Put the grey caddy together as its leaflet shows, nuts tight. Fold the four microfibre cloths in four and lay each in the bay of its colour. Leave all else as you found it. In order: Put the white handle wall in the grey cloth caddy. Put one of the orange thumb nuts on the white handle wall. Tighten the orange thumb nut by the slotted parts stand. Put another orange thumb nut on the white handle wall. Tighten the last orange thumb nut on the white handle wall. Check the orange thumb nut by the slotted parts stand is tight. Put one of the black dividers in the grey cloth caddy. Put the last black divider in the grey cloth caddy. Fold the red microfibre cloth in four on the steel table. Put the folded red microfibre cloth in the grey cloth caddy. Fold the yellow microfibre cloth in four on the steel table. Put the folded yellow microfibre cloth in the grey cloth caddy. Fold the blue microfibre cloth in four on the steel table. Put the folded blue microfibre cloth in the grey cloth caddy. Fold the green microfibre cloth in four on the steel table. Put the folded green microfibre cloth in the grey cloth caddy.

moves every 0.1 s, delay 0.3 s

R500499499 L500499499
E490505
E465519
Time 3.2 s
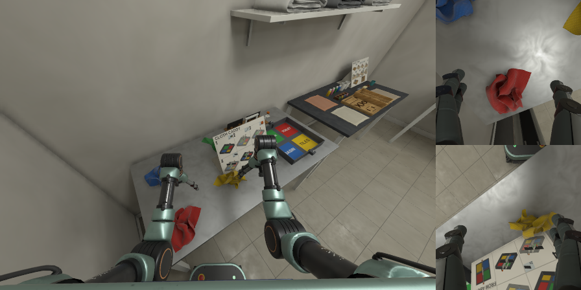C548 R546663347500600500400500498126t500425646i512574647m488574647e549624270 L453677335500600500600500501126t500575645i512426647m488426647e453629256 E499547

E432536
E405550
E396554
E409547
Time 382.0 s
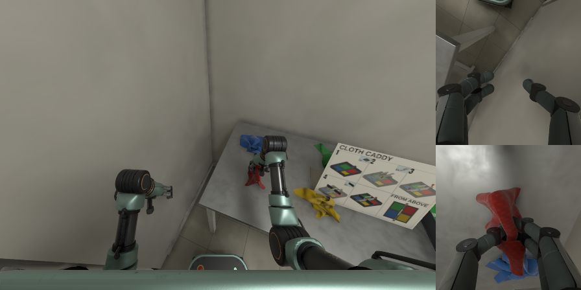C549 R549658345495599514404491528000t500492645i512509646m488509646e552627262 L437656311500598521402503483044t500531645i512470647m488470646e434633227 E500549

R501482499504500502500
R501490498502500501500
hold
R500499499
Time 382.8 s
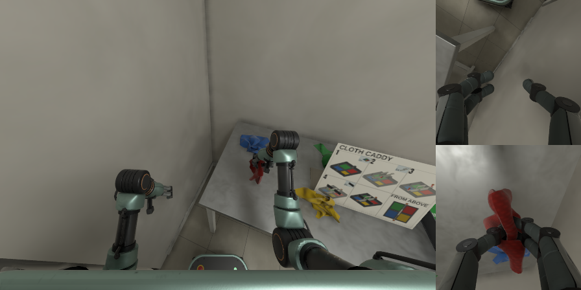C549 R550647345490597522405485527000t500492645i512509646m488509646e554628262 L437656311500598521402503483044t500531645i512470647m488470646e434633227 E500549

hold
hold
R501497498501505502500
R501496498501509503500
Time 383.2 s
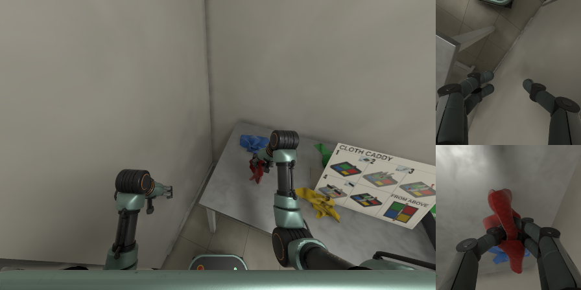C549 R550647345490597522405485527000t500492645i512509646m488509646e554628262 L437656311500598521402503483044t500531645i512470647m488470646e434633227 E500549

R502495497501513505500
R503495497500515506500
R503494496500516506500
R502494496501517506500
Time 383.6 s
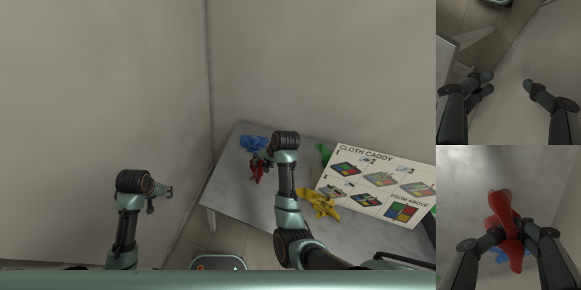C549 R550646345490597524408482534000t500492645i512509646m488509646e556628261 L437656311500598521402503483044t500531645i512470647m488470646e434633227 E500549

R502494496501517506500
R503494497501517506500
R503494497501516507500
R502494497501516507500
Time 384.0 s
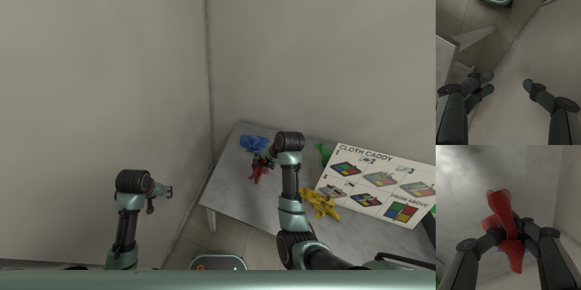C549 R551644343487595527420474554000t500492645i512509646m488509646e558629259 L437656311500598521402503483044t500531645i512470647m488470646e434633227 E500549

R502494497501516506500
R502494497501516506500
R502494496501517506500
R502494496501517506500
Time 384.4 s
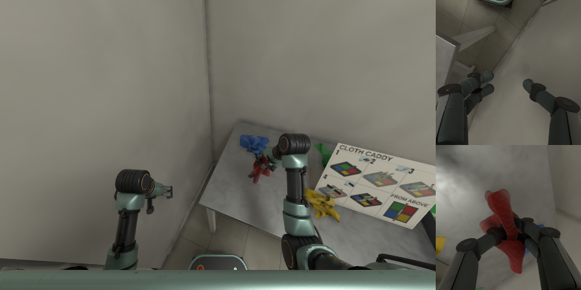C549 R552642343485594531435467569000t500492645i512509646m488509646e561629258 L437656311500598521402503483044t500531645i512470647m488470646e434633227 E500549

R502494496501516506500
R502494497501516507500
R503494497501516506500
R503494497500517506500
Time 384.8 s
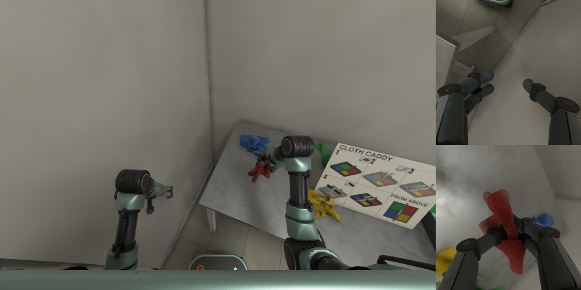C549 R553639342485592536459461583000t500492645i512509646m488509646e563630255 L437656311500598521402503483044t500531645i512470647m488470646e434633227 E500549

R502494496500517506500
R502494496501517506500
R502494496501516506500
R501494497501516506500
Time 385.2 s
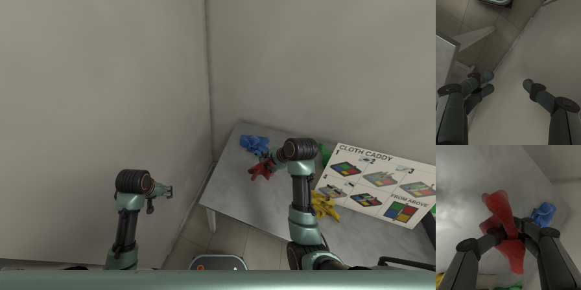C549 R553638341486591540479458588000t500492645i512509646m488509646e564630253 L437656311500598521402503483044t500531645i512470647m488470646e434633227 E500549

R502494497501516506500
R502494497501517507500
R502494496501517506500
R502494496501516506500
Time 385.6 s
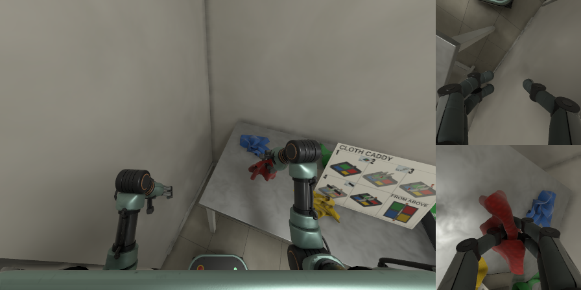C549 R554635340488589544508457590000t500492645i512509646m488509646e563631251 L437656311500598521402503483044t500531645i512470647m488470646e434633227 E500549

R501495497501513505500
R501496498500510504500
R500497498500506502500
hold
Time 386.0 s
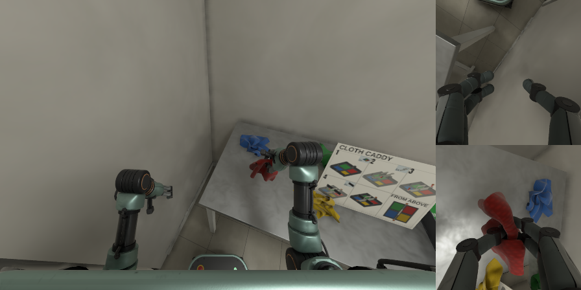C549 R555633339491588547529457585000t500492645i512509646m488509646e562631249 L437656311500598521402503483044t500531645i512470647m488470646e434633227 E500549

R500499499
hold
hold
hold
